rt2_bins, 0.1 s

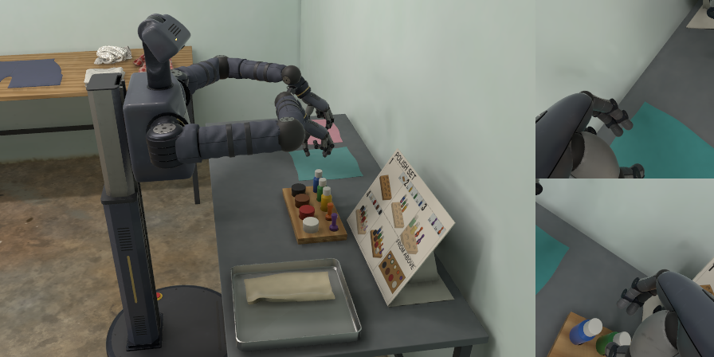R 549 61 182, 2 -1 -100, 99 -10 2, 42, tips 15 18 124, 24 76 126, 6 76 125, -10 40 66, -21 39 59. L 596 258 183, 2 0 -100, -93 37 -2, 42, tips 15 -18 124, 24 -76 125, 6 -76 125, -10 -40 66, -21 -39 60. Base. Camera 179 -1601 1070, 10 86 -50, 99 -13 -1

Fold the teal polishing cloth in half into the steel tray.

0 128 128 128 128 128 128 143 128 128 128 128 128 128 128 128 128 128 128 128 128 128 128 128 128 128 128 128 128 143 128 128 128 128 128 128 128 128 128 128 128 128 128 128 128 128 128 137
